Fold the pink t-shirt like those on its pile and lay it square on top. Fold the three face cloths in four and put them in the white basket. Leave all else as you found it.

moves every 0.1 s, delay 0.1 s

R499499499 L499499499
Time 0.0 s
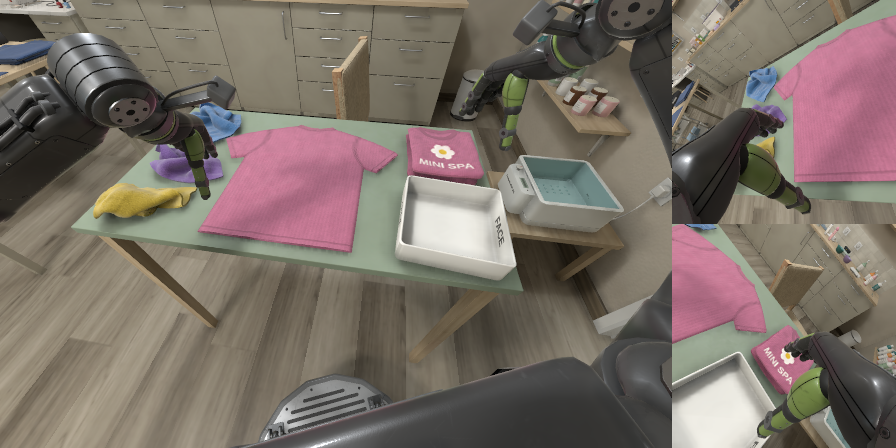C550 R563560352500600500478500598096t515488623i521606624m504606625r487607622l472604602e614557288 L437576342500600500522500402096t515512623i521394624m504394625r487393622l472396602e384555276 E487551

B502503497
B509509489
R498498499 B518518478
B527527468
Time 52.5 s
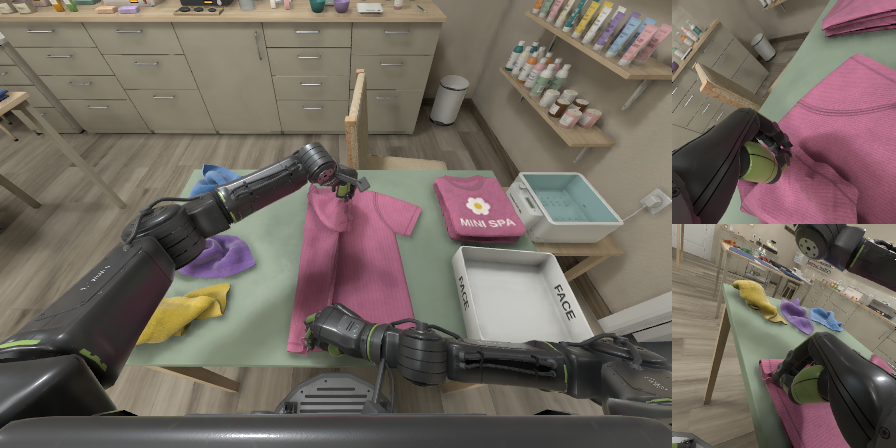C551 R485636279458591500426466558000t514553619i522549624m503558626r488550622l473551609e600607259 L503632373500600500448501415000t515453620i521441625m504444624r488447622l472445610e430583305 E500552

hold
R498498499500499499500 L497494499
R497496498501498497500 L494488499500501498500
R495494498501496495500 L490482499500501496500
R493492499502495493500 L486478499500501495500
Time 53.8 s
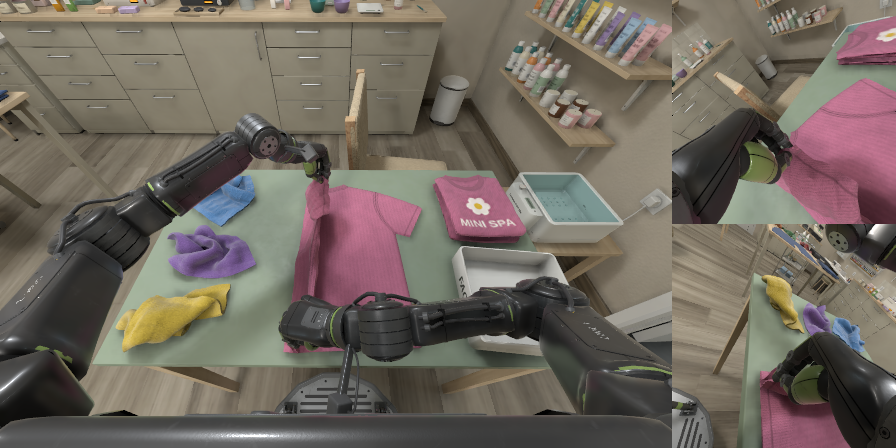C551 R477629279484599500409485538000t514553619i522549624m503558626r488550622l473551609e581603283 L486612372520598500444511418000t515453620i521441625m504444624r488447622l472445610e409579300 E500552

R487494499501492493500 L468487498501503490500
R487495499500492493500 L467488497501504490500
R488496499500492493500 L467492497501504490500
R488497498501492493500 L468496498501503490500e483504484
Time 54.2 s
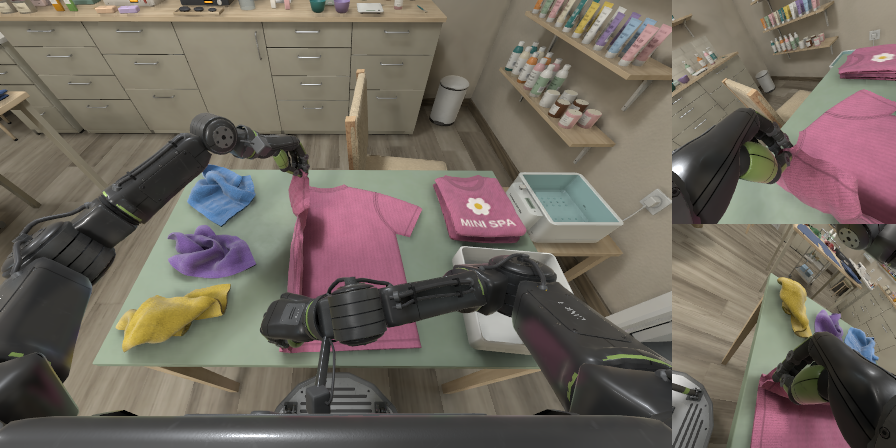C551 R472627278495600500404495526000t514553619i522549624m503558626r488550622l473551609e571599292 L472606372534594500442521421000t515452620i521441625m504444624r488447622l472445610e398580293 E500552

R488499499500493492500 L469500498501502491500e486505485
R488500499500495491500 L470504498500502492500e490507486
R489501499500496492500 L472508498500502493500
R491502499499496492500 L476510498501501493500
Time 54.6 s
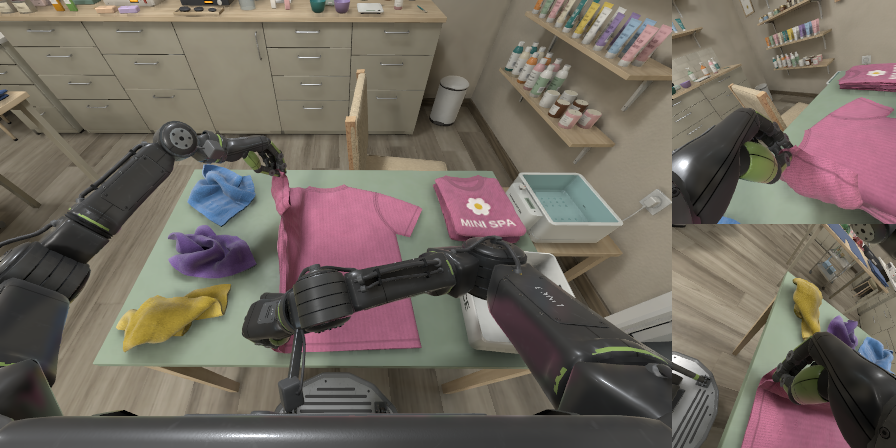C551 R467627278507600500402507516000t514553619i522549624m503558626r488550622l473551609e559595298 L459607371547588499443529423000t515452620i521441625m504444624r488447622l472445610e392583287 E500552

R493502499499497494500 L482509498501501495500
R496501499500498496500 L488506498500501497500
R499500499 L495502499
L500500499500500500500
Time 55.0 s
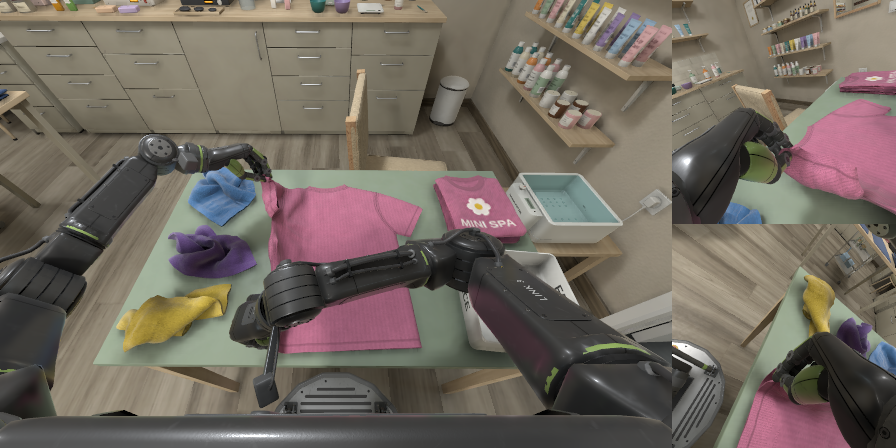C551 R465628278516599499402516512000t514553619i522549624m503558626r488550622l473551609e552592300 L451610371554584499444534424000t515452620i521441625m504444624r488447622l472445610e391586283 E500552

hold
hold
hold
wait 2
R502499499 L502499499
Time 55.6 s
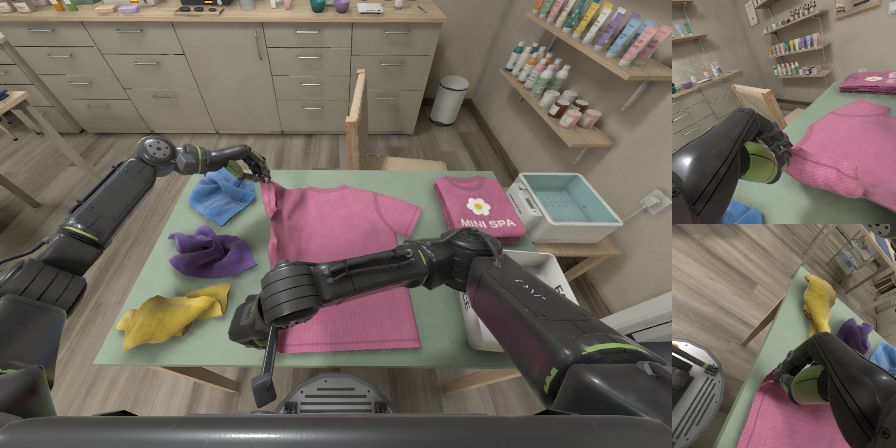C551 R464628278517599499402517511000t514553619i522549624m503558626r488550622l473551609e551592300 L450611371554584499444535424000t515452620i521441625m504444624r488447622l472445610e390586283 E500552

hold
hold
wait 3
R502499499500500501500 L505497499
R504499499500501502500 L509496499500500502500
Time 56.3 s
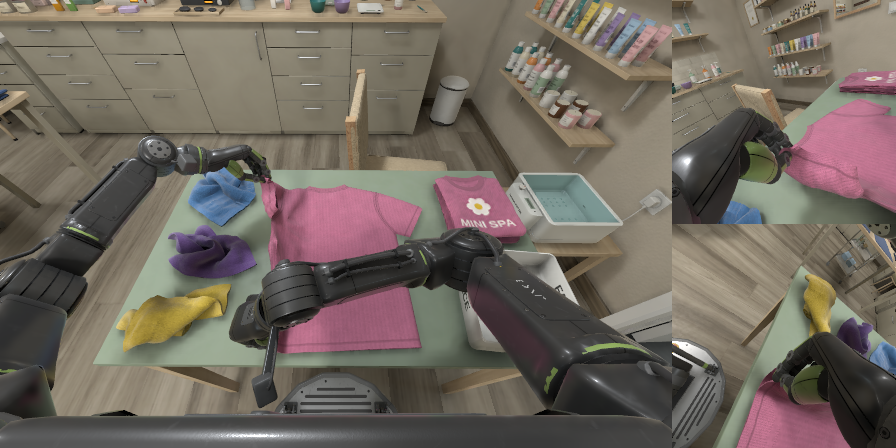C551 R464628278517599499402517511000t514553619i522549624m503558626r488550622l473551609e551592300 L450611371554584499444535424000t515452620i521441625m504444624r488447622l472445610e390586283 E500552

R506498499500502503500 L513495499500499503500
R507498499501502505500 L516495499500499504500
R508498499501502506500 L519495500500499504500
R510499499500503506500 L522495500500499505500
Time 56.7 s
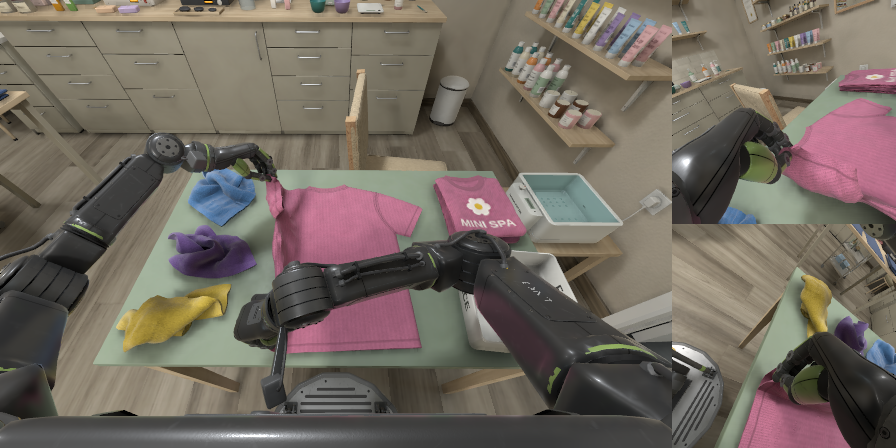C551 R466628278512599500402512513000t514553619i522549624m503558626r488550622l473551609e555593299 L455610371551586499444532424000t515452620i521441625m504444624r488447622l472445610e391585284 E500552

R510499500500504507500 L523496500500499506500
R510499500501504507500 L523497500500499506500
R510499499501504507500 L522500499499498506500e507492511
R510500499500506507500 L522501499499498507500
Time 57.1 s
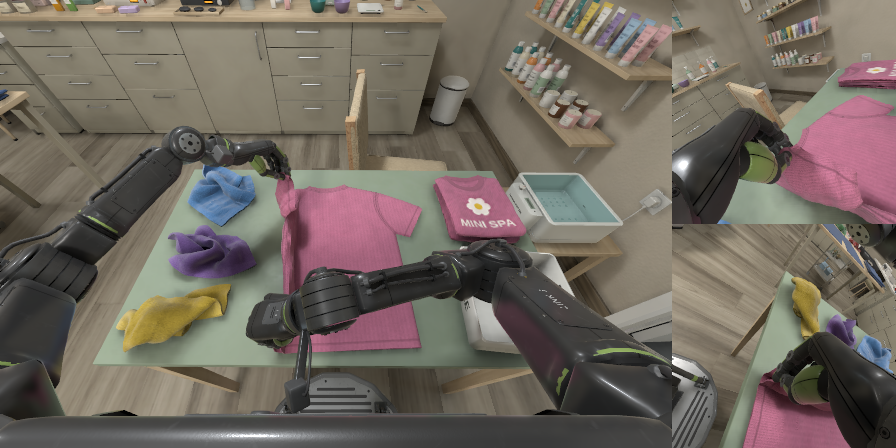C551 R470628278502600500402502519000t514553619i522549624m503558626r488550622l473551609e564596296 L464609372544590499443527423000t515452620i521441625m504444624r488447622l472445610e394583288 E500552

R509502499499507508500 L521505500500498507500
R509503499499507508500 L520509500500498507500
R510504499500508507500 L520512500500498508500
R510504499500508507500 L519513499499498508500
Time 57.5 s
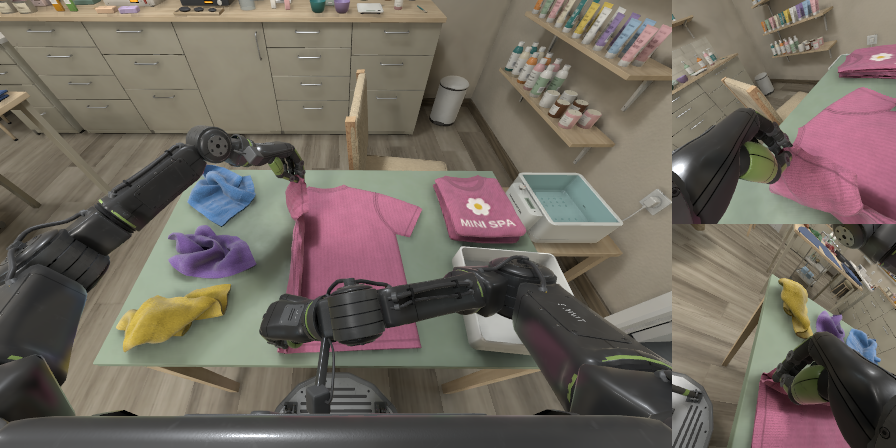C551 R473629278491600499404491528000t514553619i522549624m503558626r488550622l473551609e573601289 L472612372534594500443521421000t515452620i521441625m504444624r488447622l472445610e398581293 E500552

R509504499499507507500 L520512499499498507500
R509504500499506507500 L520512500500498507500
R509505500499506506500 L520513500500498507500
R509505499499506506500 L519513500500497507500
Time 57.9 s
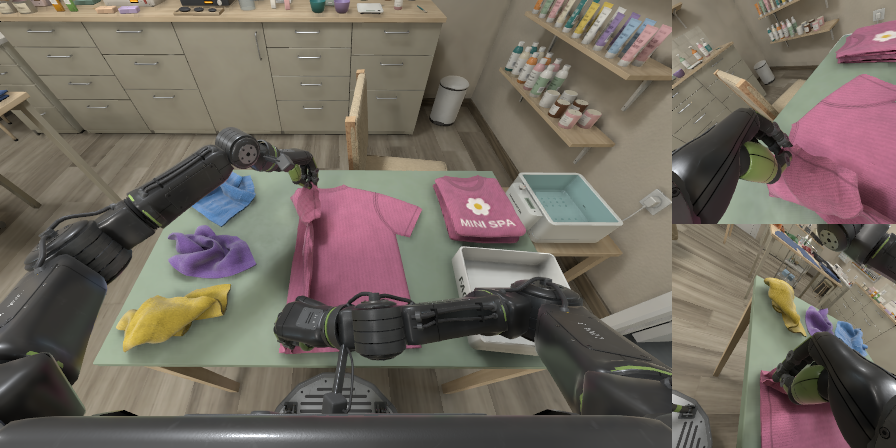C551 R476631279481598500409483537000t514553619i522549624m503558626r488550622l473551609e582605281 L479617372525597499443514419000t515452620i521441625m504444624r488447622l472445610e404582297 E500552

R509505499499506506500e519502484 L519513500500497507500
R509504499499506506500e518501484 L520513500500498507500
R509504499498505506500e517502482 L520513500500498506500
R509504499498505506500e516502481 L519513500500498506500
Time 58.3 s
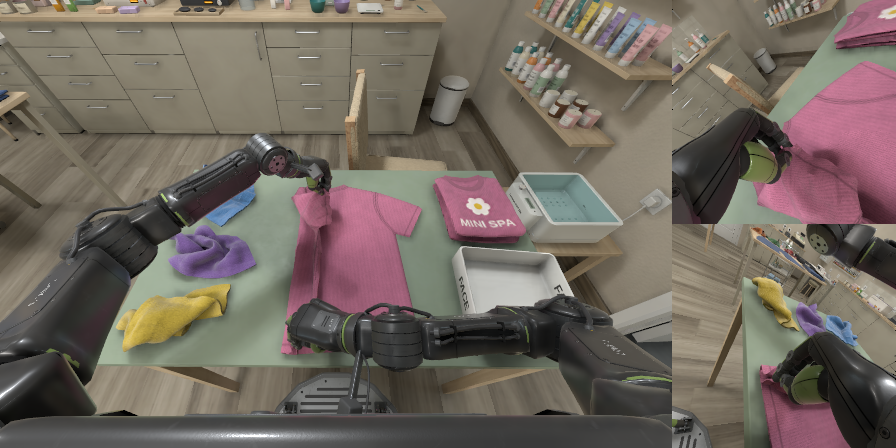C551 R479633279471596501415474547000t514553619i522549624m503558626r488550622l473551609e590606273 L488624372513599500445507417000t515452620i521441625m504444624r488447622l472445610e413583301 E500552

R508504499498506506500 L519512499501499506500
R507504499498506506500 L518511499501499505500
R506504499499505505500 L516510500500498504500
R505503499499504504500 L513508500500498504500
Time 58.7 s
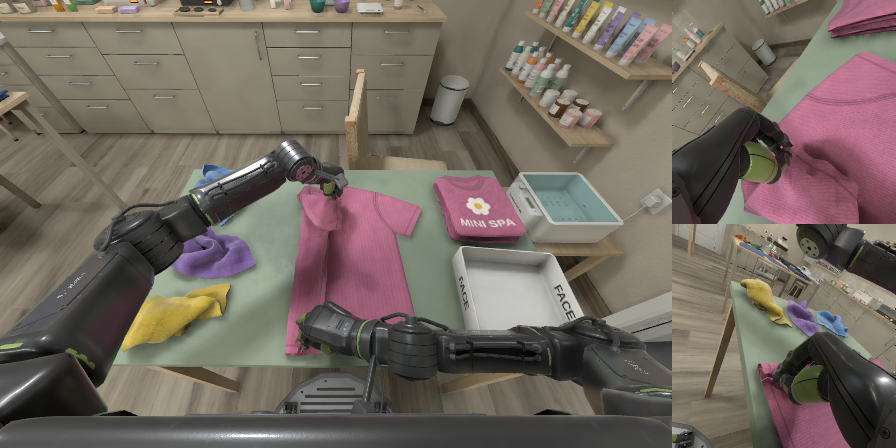C551 R483635279462593500422468555000t514553619i522549624m503558626r488550622l473551609e596607264 L496630373505600500447503415000t515452620i521441625m504444624r488447622l472445610e422584303 E500552

R504501499499503503500 L510505500500499503500
R503501499499502502500 L506503500
L503501499500500501500
hold
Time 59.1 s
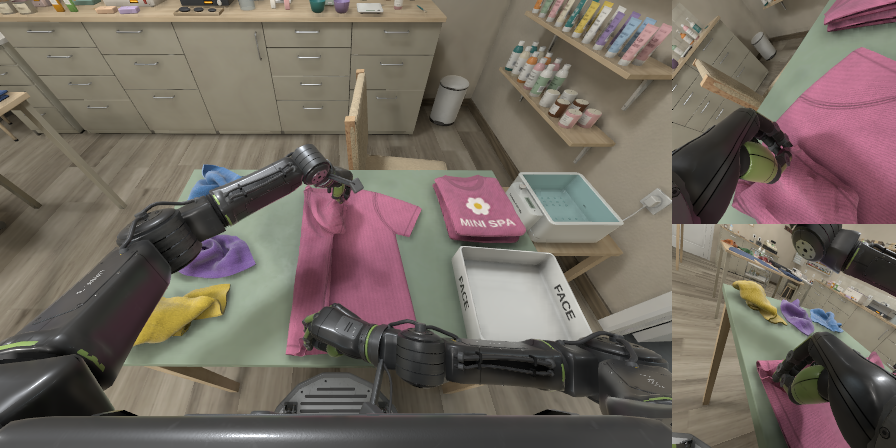C551 R484636279458591501427465559000t514553619i522549624m503558626r488550622l473551609e599607259 L501633373501600500448500414000t515452620i522441625m504444624r488447622l472445610e428584305 E500552

hold
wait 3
R499499499 L499499499
R498499499 L498499499
hold
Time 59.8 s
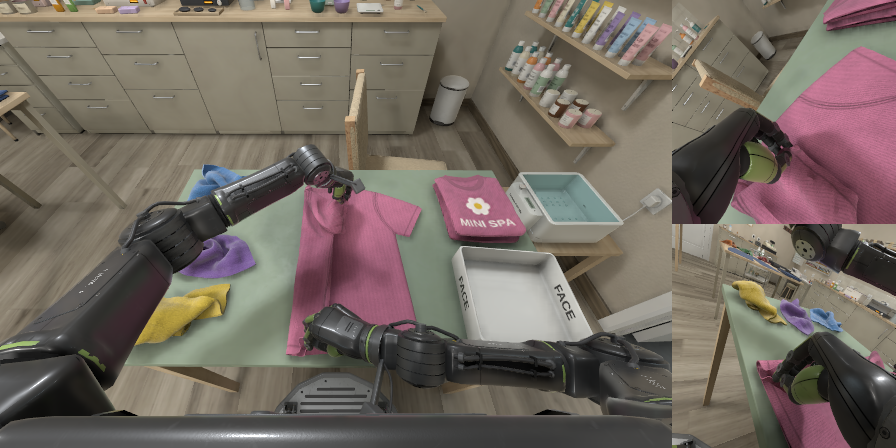C551 R484636279458591501427465559000t514553619i522549624m503558626r488550622l473551609e599607259 L501633373500600500448500414000t515452620i522441625m504444624r488447622l472445610e428584305 E500552

hold
hold
R499498499501499499500 L498494499500500499500
R498497499501498497500 L496489499500500498500
R496495499501497496500 L493482499500501497500e488492500
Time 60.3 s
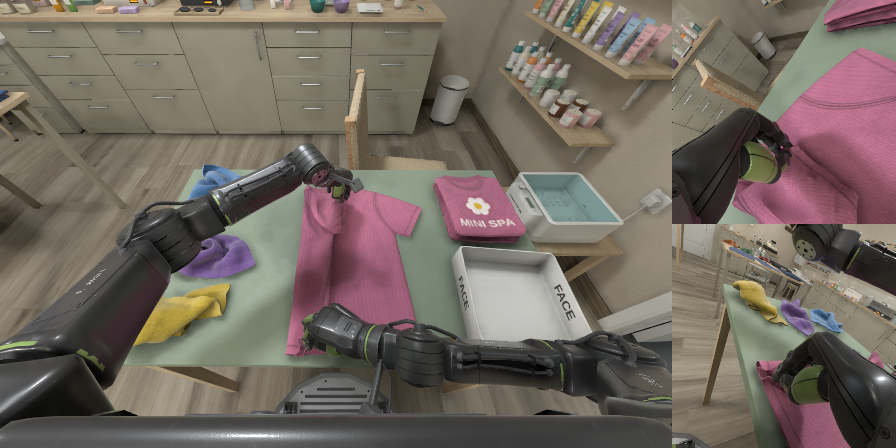C551 R484636279459591501426466558000t514553619i522549624m503558626r488550622l473551609e598607260 L500632373501600500448500414000t515452620i522441625m504444624r488447622l472445610e427584305 E500552

R495493500501496495500 L489478499500501495500e484491500
R493492499502494493500 L486473499501501494500
R492492499502493492500 L483471498500502493500
R491491499502493491500 L480471498500502493500
